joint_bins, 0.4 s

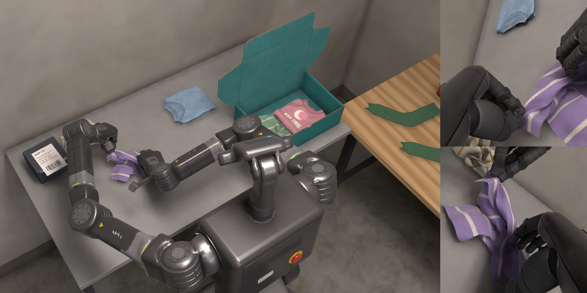R joints 74 4 -98 88 18 -88 100, 525 68 24, 28 -4 -96, 95 -12 29, 51, tips 15 16 125, 21 82 125, 4 81 125, -12 82 122, -28 84 109. L joints 75 24 -62 52 90 -68 -45, 638 139 81, 0 0 -100, -44 90 0, 0, tips 16 -36 125, 22 -49 125, 4 -48 126, -13 -47 121, -27 -49 109. Torso joints 285. Base. Camera -447 487 1560, 48 -36 -80, -57 -82 3

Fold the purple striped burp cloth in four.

130 130 129 138 141 129 125 152 128 125 128 128 128 128 128 128 128 128 128 128 128 128 128 127 128 128 128 128 129 128 0 128 128 128 128 128 128 128 128 128 128 128 128 128 128 128 127 128 128 128
